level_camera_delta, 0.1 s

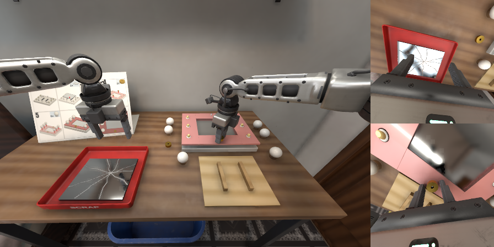R 145 338 378, 0 100 0, 63 0 77, 38. L -241 274 318, 0 100 0, 100 0 1, 87. Base. Head 6 36. Camera 1177, 0 58 81, 100 0 0

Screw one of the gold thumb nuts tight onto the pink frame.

R501500500500445499500 L500500500 B500500500
